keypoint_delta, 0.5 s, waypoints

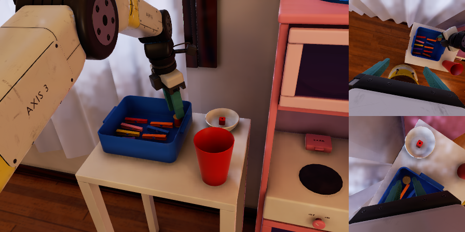R -39 519 739, 12 99 6, 47 0 -88, 36. L -284 254 663, 0 100 0, 95 0 -30, 110. Camera 581, -5 59 81, 100 8 0

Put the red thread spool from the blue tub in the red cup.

R499527500501500500502500500 L501500500
